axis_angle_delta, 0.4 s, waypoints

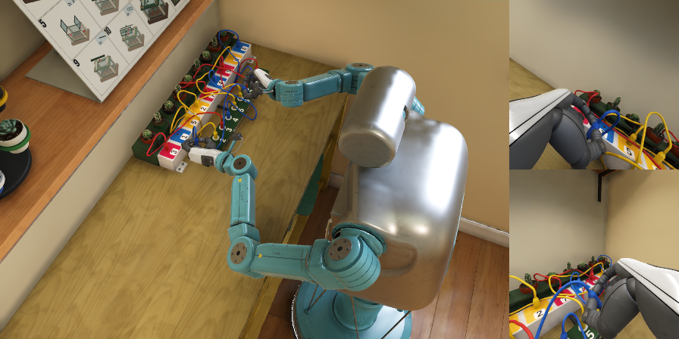R 584 -302 947, 68 15 -71, 41 -89 20, 1, tips 18 35 106, 19 58 108, 7 45 62. L 659 -91 892, 62 -72 -32, -77 -64 -3, 1, tips 17 -35 106, 20 -57 107, 6 -45 62. Base. Camera 125 701 2035, 22 -54 -81, -92 -39 0

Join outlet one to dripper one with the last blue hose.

right position: 1.0 -0.2 0.4; rotation: 0.67 -0.44 -0.60 17.8; gripper: 0.0; thumb: 0.1 0.8 -0.3; index: 0.1 -0.8 -0.5; middle: 0.0 0.0 -0.1
left position: -0.1 0.0 0.1; gripper: 0.0; thumb: 0.1 -0.6 -0.2; index: 0.1 0.9 -0.6; middle: 0.0 0.0 0.0
base: 0.0 0.0 0.0
